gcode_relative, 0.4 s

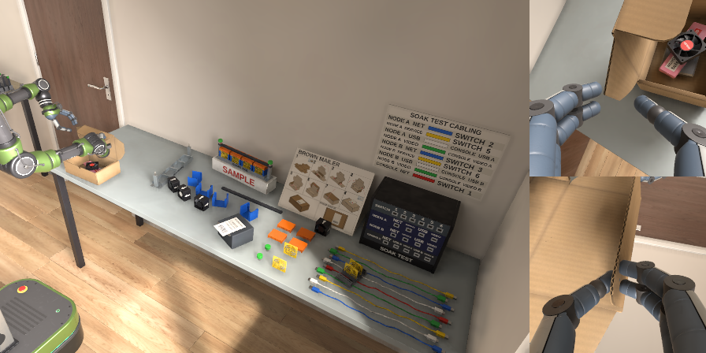R 636 -84 205, 70 70 -11, -10 25 96, 0, tips 0 -7 145, 12 9 146, -12 7 145. L 659 166 202, 46 -48 -75, -89 -26 -38, 34, tips 0 26 145, 12 -25 146, -12 -25 147. Base. Camera -553 -1536 1143, 77 35 -54, 46 -89 7

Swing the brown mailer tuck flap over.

T1 G91 G1 X-9.4 Y-0.7 Z20.9 A13.4 B13.9 C5.0 S0.0
T1 M100 (thumb) 0.0 -1.5 0.9
T1 M100 (index) 0.0 3.5 2.1
T1 M100 (middle) 0.0 3.1 1.7
T2 G91 G1 X0.0 Y0.0 Z0.0 A0.0 B0.0 C0.0 S34.4
